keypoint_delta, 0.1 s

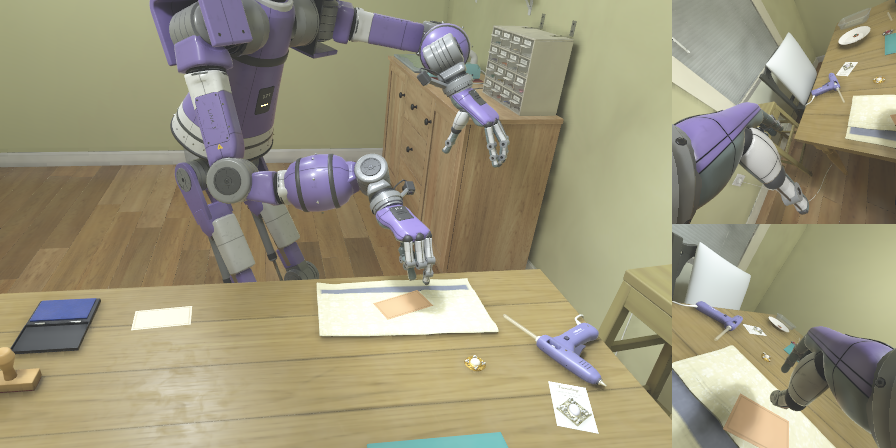R 174 530 797, 17 92 -36, 38 -40 -83, 19, tips 15 23 124, 15 70 125, 6 44 75, -10 40 66. L 308 378 1047, 0 100 0, -79 0 61, 96, tips 15 12 123, 21 -106 124, 4 -106 125, -13 -107 122. Camera 612, 2 47 88, 100 -3 0

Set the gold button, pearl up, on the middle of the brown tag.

R508491482493504519499505510t500500500i499501501m500500500r500500500 L500500500
